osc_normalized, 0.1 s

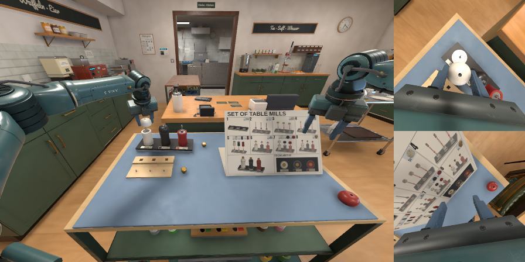R 578 -303 1079, 16 -6 -98, -37 -93 0, 62. L 613 378 1030, 27 25 -93, 70 -72 1, 48. Base. Camera 117 19 1310, 84 18 -51, 21 -98 0

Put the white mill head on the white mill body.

[0.000, 0.000, 0.000, 0.000, 0.000, 0.000, -0.14, 0.043, 0.045, -0.007, 0.012, 0.004, -0.001, 0.30, 0.000, 0.000, 0.000]
